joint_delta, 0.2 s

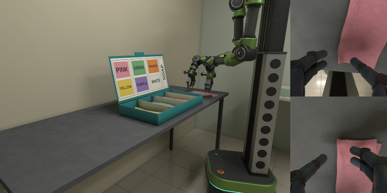R joints 12 -13 96 39 -72 93, 411 -232 76, 8 -6 -100, -45 -90 2, 44, tips 0 -31 146, 12 30 147, -12 30 147. L joints -56 -5 88 36 -65 108, 257 -129 76, 6 -1 -100, -44 -90 -2, 45, tips 0 32 146, 12 -30 147, -12 -30 147. Torso joints 790. Base. Camera 426 1565 399, 21 -95 -23, -98 -22 0

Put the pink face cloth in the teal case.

R504516436513529467501t500501500i500500500m500500500 L501511435519542463499t500500500i500500500m500500500 B500500500
